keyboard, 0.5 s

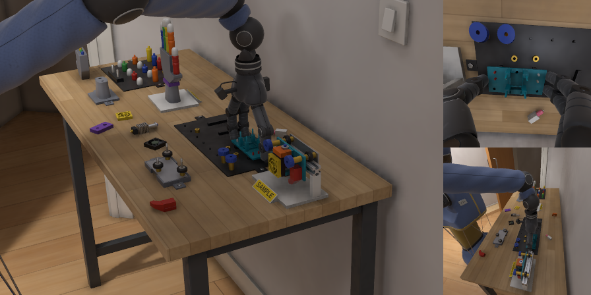R 34 731 1581, 1 100 0, -41 1 91, 112, tips 0 -69 176, 15 65 178, -15 65 178. Base. Camera 759, -2 42 91, 100 5 0

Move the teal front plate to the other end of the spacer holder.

> a8 r22 w18 x15
